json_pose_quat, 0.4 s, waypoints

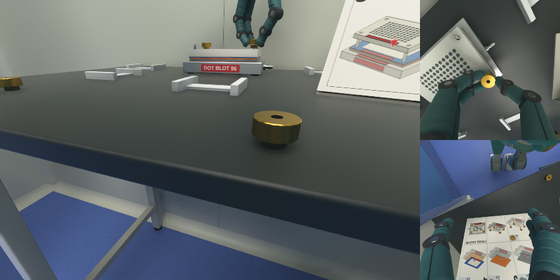R 329 -171 257, 0 0 -100, 0 100 0, 126, tips 0 -75 146, 12 74 147, -12 74 147. L 572 282 74, 0 1 -100, -27 -96 -1, 15, tips 0 16 145, 12 -17 146, -12 -16 146. Base. Head 40 25. Camera 155 59 50, 69 58 -42, 64 -77 0
{"right": {"position": [0.329, -0.171, 0.257], "rotation": [0.000, 0.000, 1.000, 0.000], "gripper": 0.126, "thumb": [0.000, -0.075, 0.146], "index": [0.012, 0.074, 0.147], "middle": [-0.012, 0.074, 0.147]}, "left": {"position": [0.572, 0.282, 0.074], "rotation": [0.004, -0.991, 0.134, 0.000], "gripper": 0.015, "thumb": [0.000, 0.016, 0.145], "index": [0.012, -0.017, 0.146], "middle": [-0.012, -0.016, 0.146]}, "base": [0.000, 0.000, 0.000], "head": [0.698, 0.437]}

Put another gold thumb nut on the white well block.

{"right": {"position": [0.330, -0.171, 0.257]}, "left": {"position": [0.571, 0.284, 0.074], "rotation": [0.004, -0.833, 0.554, -0.001], "gripper": 0.000, "thumb": [0.000, 0.006, 0.142], "index": [0.012, -0.008, 0.143], "middle": [-0.012, -0.010, 0.144]}}
